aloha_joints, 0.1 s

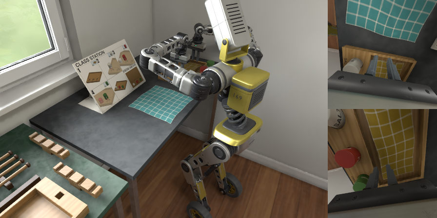R joints 102 52 -94 101 -83 92 -56, 456 -240 983, 5 1 -100, 97 25 5, 22. L joints 101 13 -88 98 -81 93 10, 393 -11 993, 5 1 -100, 96 26 5, 26. Torso joints 371. Base. Camera -477 941 1660, 58 -55 -60, -69 -73 0
[1.770, 0.232, -1.542, 1.704, -1.416, 1.623, 0.171, 0.23, 1.789, 0.915, -1.638, 1.768, -1.448, 1.610, -0.972, 0.20, 0.371, 0.000, 0.000, 0.000]

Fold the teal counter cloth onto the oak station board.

[1.753, 0.411, -1.543, 1.876, -1.412, 1.620, 0.159, 0.25, 1.775, 0.816, -1.648, 1.829, -1.441, 1.575, -0.808, 0.20, 0.372, 0.000, 0.000, 0.000]
